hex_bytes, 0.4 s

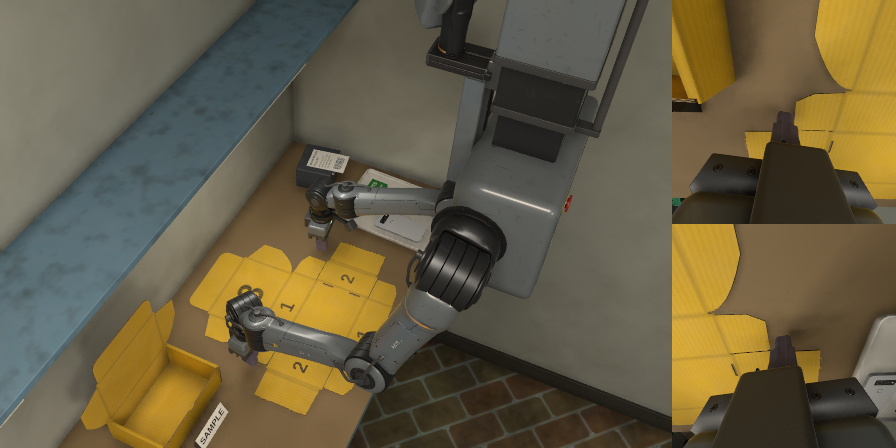R -13 1567 1336, 0 100 0, 31 0 95, 0. L -183 1567 966, 0 100 0, 53 0 85, 0. Base. Camera 1603, 1 74 67, 100 -2 0

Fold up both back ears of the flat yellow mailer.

85F78B9428108147B1FFF7E38369377FD7FB7A8FFC800800800
